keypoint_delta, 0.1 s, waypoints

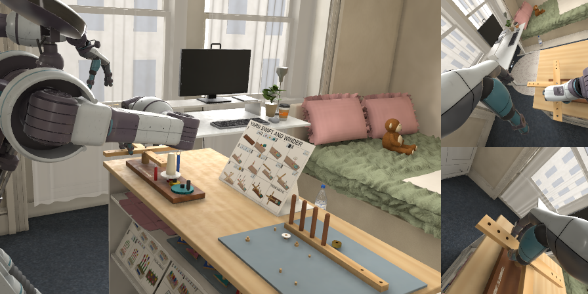R -372 654 2012, 17 98 14, -55 -2 83, 30, tips 21 33 153, 34 83 155, 9 83 155. L -501 374 2027, 0 100 0, -38 0 -93, 119, tips 21 14 152, 30 -130 154, 6 -130 154. Base. Camera 755, 2 29 96, 100 -7 0

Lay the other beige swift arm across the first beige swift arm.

R500499499491500514507500489t502525493i498487496m499487494 L501500500499499500498499500 B500500500
